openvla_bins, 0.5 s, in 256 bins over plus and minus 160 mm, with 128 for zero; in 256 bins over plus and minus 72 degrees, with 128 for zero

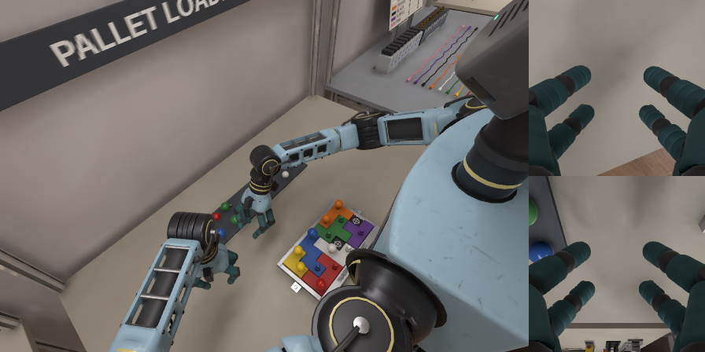R -36 151 798, -18 86 48, 78 42 -46, 39, tips 19 -28 131, 19 28 131, -19 27 131, -19 -27 131. L -113 241 652, 8 64 76, 98 -20 7, 40, tips 18 28 131, 19 -28 131, -19 -28 131, -19 28 131. Base. Camera 1651, -8 -64 -76

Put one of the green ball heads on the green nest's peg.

91 107 160 129 132 133 90 128 128 128 128 128 128 128 128 128 128 128 128 128 128 128 128 128 128 91 128 128 128 128 128 128 128 128 128 128 128 128 128 128 128
